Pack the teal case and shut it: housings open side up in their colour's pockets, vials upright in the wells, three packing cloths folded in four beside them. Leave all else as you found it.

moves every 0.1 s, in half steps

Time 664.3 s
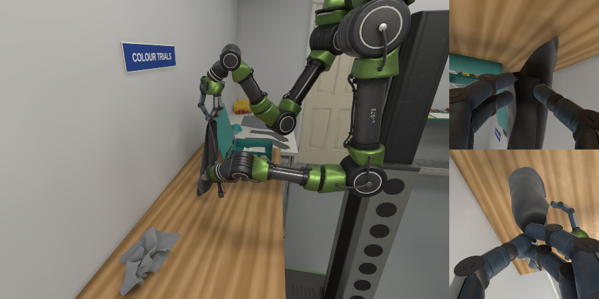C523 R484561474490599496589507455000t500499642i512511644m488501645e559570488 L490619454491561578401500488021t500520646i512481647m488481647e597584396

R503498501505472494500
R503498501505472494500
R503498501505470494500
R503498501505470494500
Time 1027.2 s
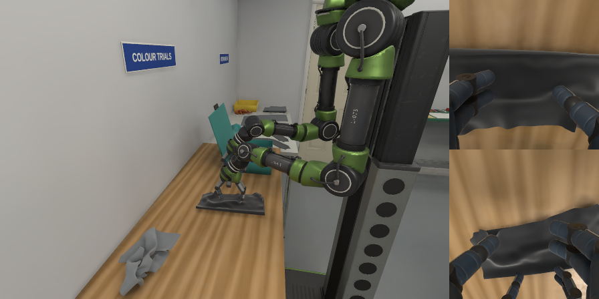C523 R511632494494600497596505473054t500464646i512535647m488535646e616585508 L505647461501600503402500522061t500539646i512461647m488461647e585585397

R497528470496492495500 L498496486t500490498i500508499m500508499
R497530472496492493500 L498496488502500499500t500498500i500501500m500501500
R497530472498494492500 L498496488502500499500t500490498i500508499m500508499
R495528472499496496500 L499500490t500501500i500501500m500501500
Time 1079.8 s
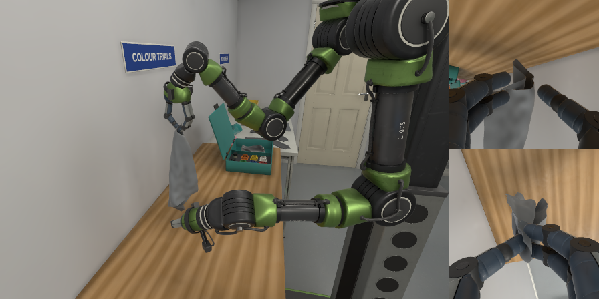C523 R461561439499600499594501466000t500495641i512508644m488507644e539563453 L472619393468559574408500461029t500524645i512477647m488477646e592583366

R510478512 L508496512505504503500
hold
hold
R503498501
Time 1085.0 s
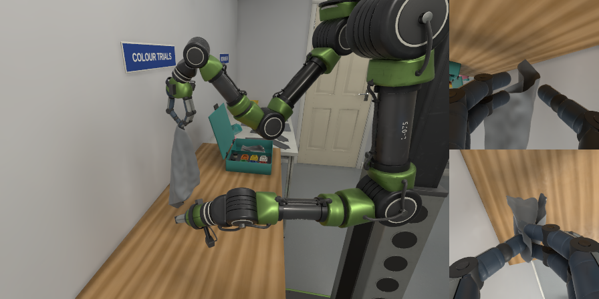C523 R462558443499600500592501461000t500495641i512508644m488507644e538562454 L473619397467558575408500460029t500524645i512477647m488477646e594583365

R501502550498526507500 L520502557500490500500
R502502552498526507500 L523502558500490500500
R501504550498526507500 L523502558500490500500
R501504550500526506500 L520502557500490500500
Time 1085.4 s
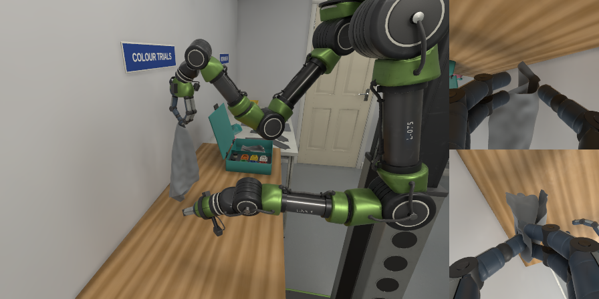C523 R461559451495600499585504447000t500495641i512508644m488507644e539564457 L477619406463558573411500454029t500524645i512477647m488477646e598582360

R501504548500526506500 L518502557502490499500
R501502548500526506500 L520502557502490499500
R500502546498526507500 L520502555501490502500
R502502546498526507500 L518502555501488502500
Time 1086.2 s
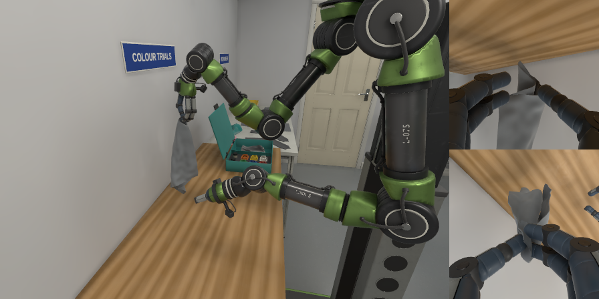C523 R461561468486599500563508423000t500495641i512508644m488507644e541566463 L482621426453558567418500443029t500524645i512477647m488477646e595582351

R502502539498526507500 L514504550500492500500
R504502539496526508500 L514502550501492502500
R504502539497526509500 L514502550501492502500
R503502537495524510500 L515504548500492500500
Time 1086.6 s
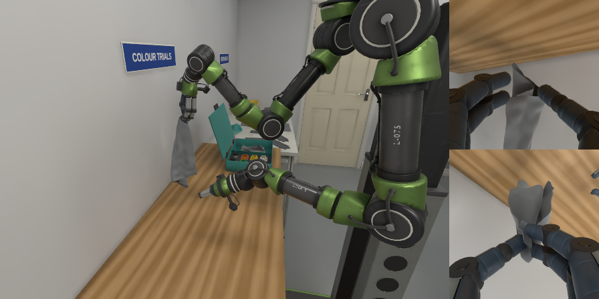C523 R461561474482598500550509414000t500495641i512508644m488507644e542567465 L484622434450557565421500439029t500524645i512477647m488477646e589583350

R503502537495524510500 L513504548500492500500
R505502536495524510500 L513504548500492500500
R505502536497524509500 L513506548500492500500
R505502534497524509500 L513504548502492499500
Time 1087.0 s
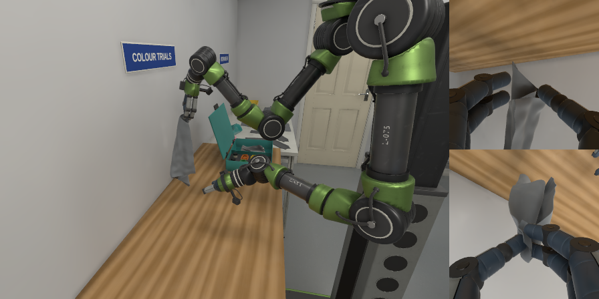C523 R461562479477597500538509408000t500495641i512508644m488507644e544568468 L486622442447557562424500435029t500524645i512477647m488477646e584584352

R507502534497526509500 L513504546500492500500
R507502534495526510500 L511504547500492500500
R508502531495526510500 L510506545500492500500
R506502532497524509500 L510504545500492500500
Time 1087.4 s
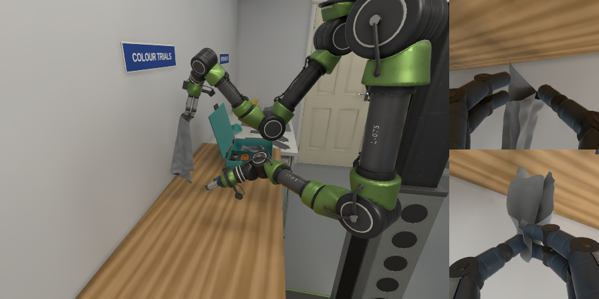C523 R462562486470596501521508403000t500495641i512508644m488507644e545569470 L487624450443557559428500431029t500524645i512477647m488477646e579585356

R508502531497524509500 L512504544499492498500
R507500529497524509500 L512504544499492498500
R509500529495526510500 L510504543500492500500
R509500529495526510500 L509506541500492500500
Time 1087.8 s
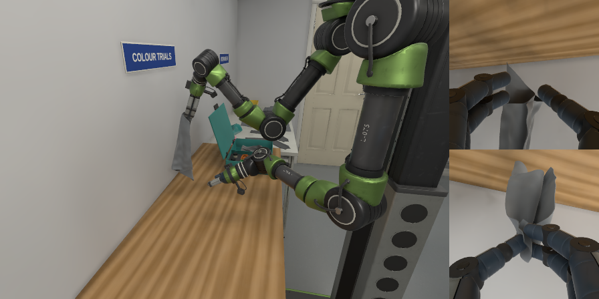C523 R462563491465594504506506400000t500495641i512508644m488507644e546570471 L489624458440557556431500427029t500524645i512477647m488477646e575585362

R509502527497526509500 L509506541500492500500
R508502525497524509500 L506506540500492500500
R507502521497520509500 L507504534500494500500
R507500515498516507500 L504502526
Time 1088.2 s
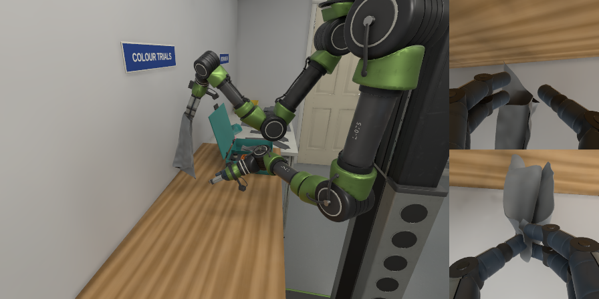C523 R463563496461592507492504400000t500495641i512508644m488507644e547571473 L490626465438557554434500424029t500524645i512477647m488477646e572585369

R505498509 L505500515500498500500
hold
R502498499
hold
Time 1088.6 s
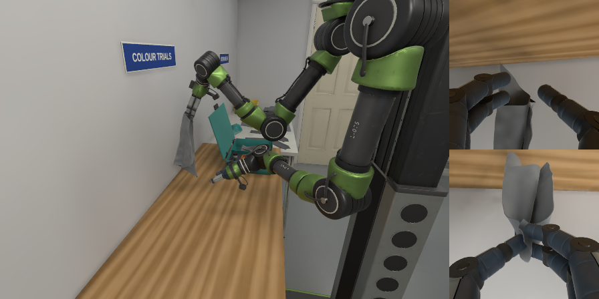C523 R463563497460591508490504401000t500495641i512508644m488507644e548571473 L490626466438557553435500424029t500524645i512477647m488477646e571585371

hold
hold
hold
R503498497 L501500497
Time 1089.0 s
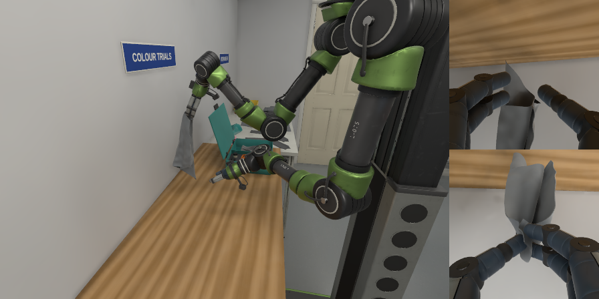C523 R463563497460591508490504401000t500495641i512508644m488507644e548571473 L490626466438557553435500424029t500524645i512477647m488477646e571585371

R503498495
hold
hold
hold
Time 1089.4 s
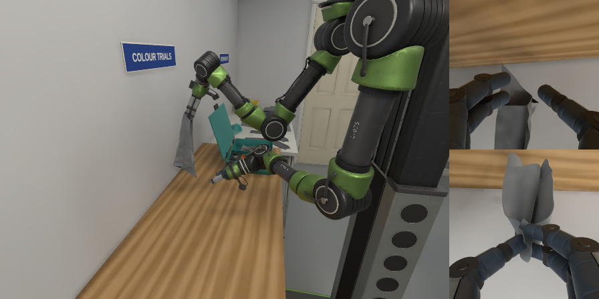C523 R463563496460591508490504401000t500495641i512508644m488507644e548571473 L490626466438557553435500424029t500524645i512477647m488477646e571585371

hold
hold
hold
hold
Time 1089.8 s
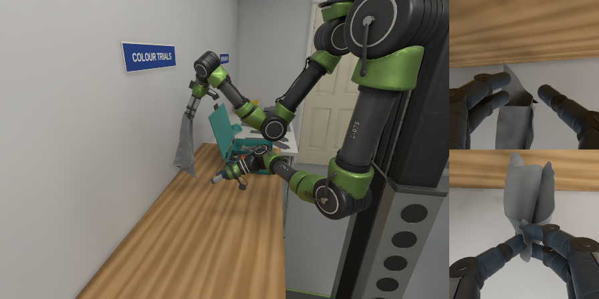C523 R463563496460591508490504401000t500495641i512508644m488507644e548571473 L490626466438557553435500424029t500524645i512477647m488477646e571585371

hold
hold
hold
hold
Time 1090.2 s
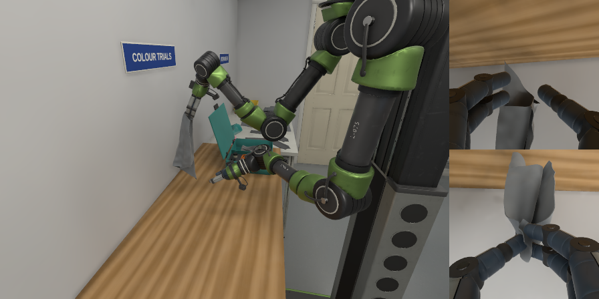C523 R463563496460591508490504401000t500495641i512508644m488507644e548571473 L490626466438557553435500424029t500524645i512477647m488477646e571585371

hold
hold
hold
hold
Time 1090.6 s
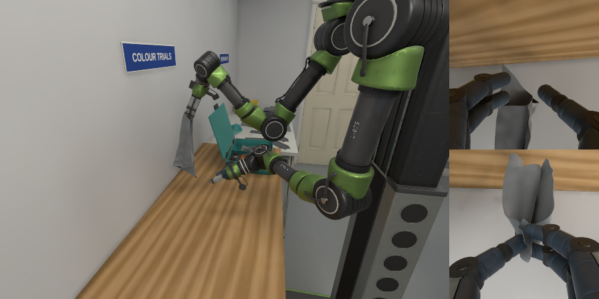C523 R463563496460591508490504401000t500495641i512508644m488507644e548571473 L490626466438557553435500424029t500524645i512477647m488477646e571585371

hold
hold
hold
hold
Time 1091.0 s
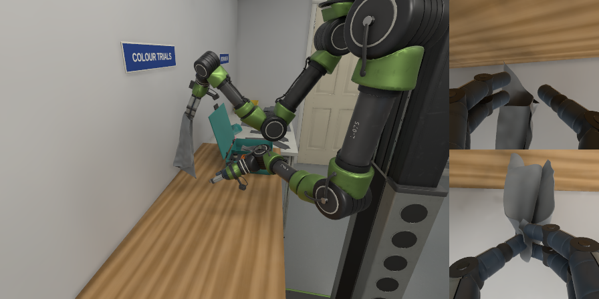C523 R463563496460591508490504401000t500495641i512508644m488507644e548571473 L490626466438557553435500424029t500524645i512477647m488477646e571585371

hold
hold
hold
hold
hold
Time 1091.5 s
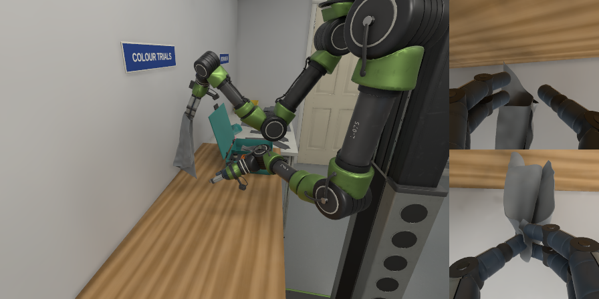C523 R463563496460591508490504401000t500495641i512508644m488507644e548571473 L490626466438557553435500424029t500524645i512477647m488477646e571585371

hold
hold
hold
hold
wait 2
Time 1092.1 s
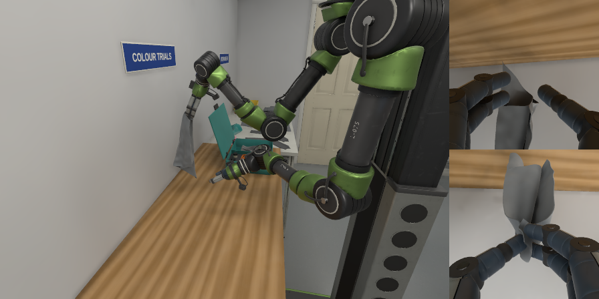C523 R463563496460591508490504401000t500495641i512508644m488507644e548571473 L490626466438557553435500424029t500524645i512477647m488477646e571585371

hold
hold
hold
hold
L496494501500498500500t500498500i500503500m500503500
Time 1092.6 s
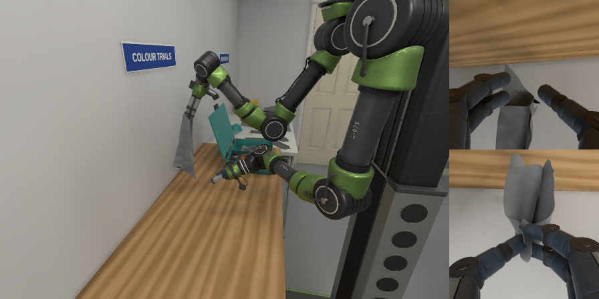C523 R463563496460591508490504401000t500495641i512508644m488507644e548571473 L490626466438557553435500424029t500524645i512477647m488477646e571585371

L487490506t500496499i500504499m500503499
L476484512500496500500t500498500i500502500m500503500
L468480517500494500500t500495499i500505499m500504499
L464478520500492500500t500500501i500500501m500500501
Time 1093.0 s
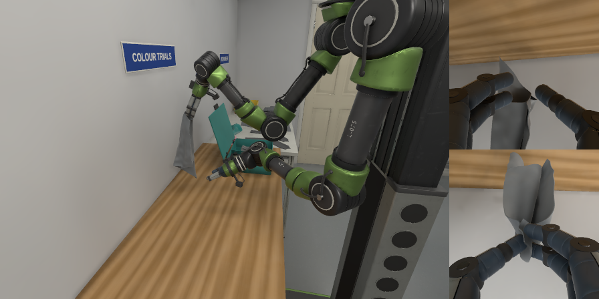C523 R463563496460591508490504401000t500495641i512508644m488507644e548571473 L486624468437557552437500423023t500521645i512480646m488480646e569584374

L462478520500492500500t500496499i500504499m500503499
L460476519500492500500t500502501i500498501m500499501
L460476519500494500500i500499500
L460476519500494500500
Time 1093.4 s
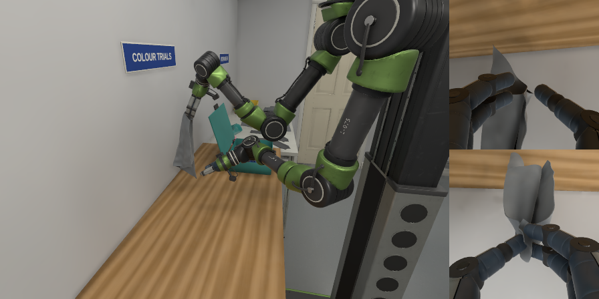C523 R463563496460591508490504401000t500495641i512508644m488507644e548571473 L478620472434557549440500420023t500521645i512481647m488480647e565583381

L462476518500494500500
L468478517500494500500
L476484512
L487490506500496500500
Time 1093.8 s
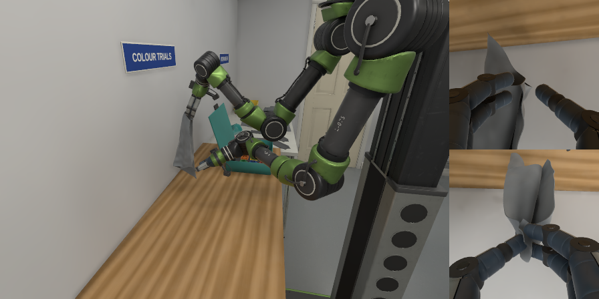C523 R463563496460591508490504401000t500495641i512508644m488507644e548571473 L473617475433558547443500418024t500521646i512480647m488480647e562582386

hold
hold
hold
L497498503
L490496507
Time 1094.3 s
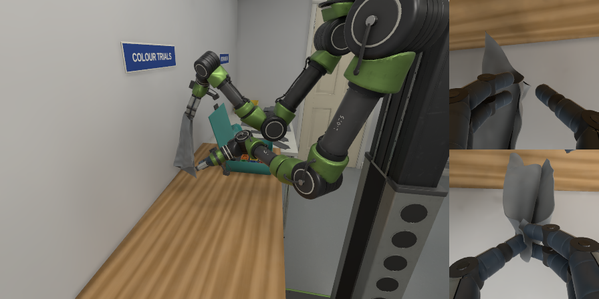C523 R463563496460591508490504401000t500495641i512508644m488507644e548571473 L472616475433558546444500417024t500521646i512480647m488480647e561581388

L479494513
L472494517
L468494519
L467492521
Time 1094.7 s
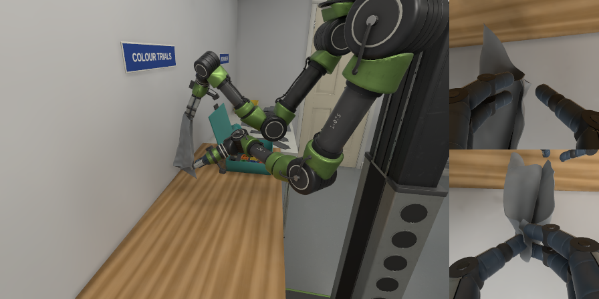C523 R463563496460591508490504401000t500495641i512508644m488507644e548571473 L468616477433558546444500417024t500521646i512480647m488480647e558580391

L467492521
L469492520
L474494517
L478494511
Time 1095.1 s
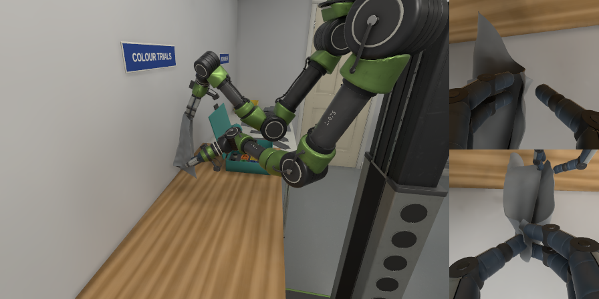C523 R463563496460591508490504401000t500495641i512508644m488507644e548571473 L462615481433558546444500417024t500521646i512480647m488480647e554577396

hold
L496496501
L502498499
hold
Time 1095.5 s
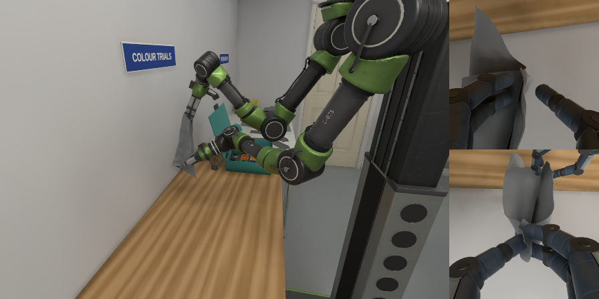C523 R463563496460591508490504401000t500495641i512508644m488507644e548571473 L460615482433558546444500417024t500521646i512480647m488480647e553577398

hold
Lt500499500i500501500m500501500
Lt500495500i500505500m500506500
hold
Lt500495500i500505500m500506500
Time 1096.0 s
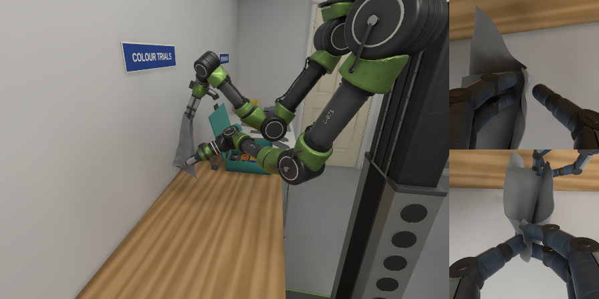C523 R463563496460591508490504401000t500495641i512508644m488507644e548571473 L460615483433558546444500417016t500517646i512484647m488485647e553577398

Lt500495500i500505500m500506500
Lt500495500i500505500m500506500
Lt500495500i500505500m500506500
Lt500495500i500505500m500506500
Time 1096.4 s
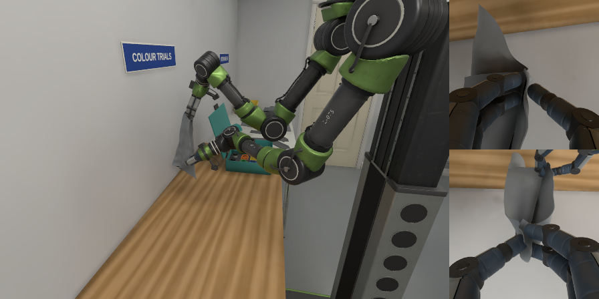C523 R463563496460591508490504401000t500495641i512508644m488507644e548571473 L460615483433558546444500417006t500512646i512489647m488490647e553577398

Lt500495500i500505500m500506500
Lt500495500i500505500m500506500
Lt500495500i500505500m500506500
Lt500494500i500506500m500505499
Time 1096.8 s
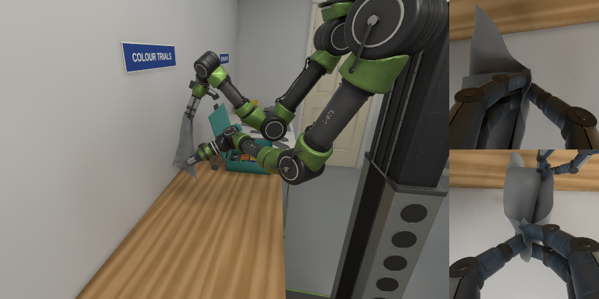C523 R463563496460591508490504401000t500495641i512508644m488507644e548571473 L460615483433558546444500417000t500508646i512494647m488495648e553577398

Lt500493499i500506499
Lt500492497i500506498m500508497
Lt500484492i500513494m500515493
Lt500477486i500519490m500521489
Lt500476486i500519490m500521489
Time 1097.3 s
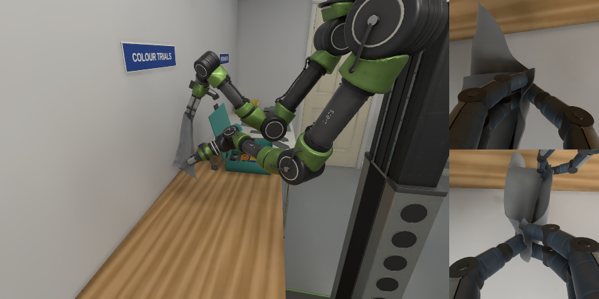C523 R463563496460591508490504401000t500495641i512508644m488507644e548571473 L460615483433558546444500417000t500506647i512495647m488496648e553577398

hold
hold
hold
hold
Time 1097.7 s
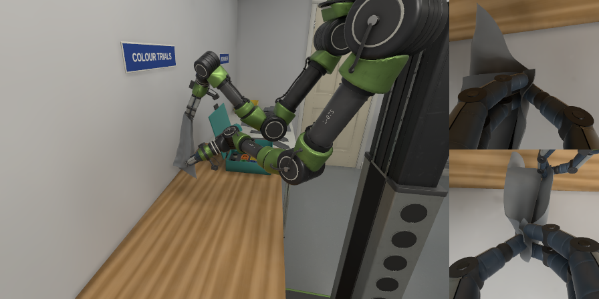C523 R463563496460591508490504401000t500495641i512508644m488507644e548571473 L460615483433558546444500417000t500506646i512496647m488497648e553577398

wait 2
R505498496500496500500 L503496489500504500500
R509498495501492497500 L503492478499506498500
R514498491503488495500 L506488460497510497500
R517498488505484494500 L509484449496514495500
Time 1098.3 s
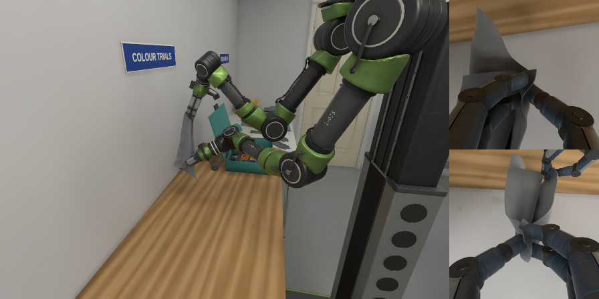C523 R464563496461592507493505400000t500495641i512508644m488507644e548571473 L461614480435559548441500419000t500506646i512496647m488497648e554578394

R519498486504480492500 L509480443496516493500
R520500485504480492500 L511478442496516493500
R521500487504480492500 L509478443496516493500
R521500487504480492500 L511480444496516493500
